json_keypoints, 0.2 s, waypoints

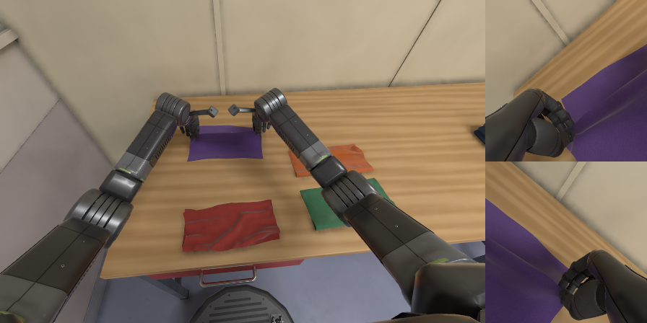R 658 -123 859, 1 0 -100, 100 -4 1, 0, tips 14 45 121, 21 58 124, 4 58 125, -12 55 121, -27 57 109. L 664 108 859, 1 0 -100, -100 5 -1, 0, tips 17 -44 122, 21 -57 125, 4 -55 124, -12 -52 122, -28 -54 109. Base. Head -6 49. Camera 88 -8 1388, 63 -7 -77, -10 -99 0
{"right": {"points": [656.8, -122.0, 978.6, 647.8, -122.1, 858.5, 667.8, -122.9, 858.7], "thumb": [14.4, 45.1, 120.7], "index": [21.1, 58.4, 124.2], "middle": [3.5, 57.5, 124.7], "ring": [-12.2, 55.2, 121.4], "little": [-27.4, 57.0, 109.0]}, "left": {"points": [662.4, 108.1, 979.0, 653.7, 109.0, 858.9, 673.7, 108.0, 859.2], "thumb": [16.5, -44.1, 122.0], "index": [21.0, -56.8, 124.8], "middle": [4.5, -54.5, 123.9], "ring": [-12.3, -51.9, 121.9], "little": [-27.7, -53.7, 109.5]}, "base": [0.0, 0.0, 0.000], "head": [-0.100, 0.849]}

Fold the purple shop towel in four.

{"right": {"points": [655.9, -122.5, 998.6, 647.8, -122.1, 878.5, 667.8, -122.9, 878.8], "thumb": [17.4, 57.1, 115.7], "index": [20.5, 49.8, 120.9], "middle": [3.9, 52.9, 122.9], "ring": [-12.2, 54.3, 121.4], "little": [-27.4, 56.1, 109.0]}, "left": {"points": [652.0, 109.3, 999.0, 643.8, 110.0, 878.9, 663.7, 108.9, 879.2], "thumb": [17.4, -59.3, 115.1], "index": [20.5, -46.2, 120.5], "middle": [4.6, -52.1, 122.9], "ring": [-12.3, -52.7, 121.9], "little": [-27.6, -53.6, 109.5]}, "base": [-0.6, 0.0, 0.000]}
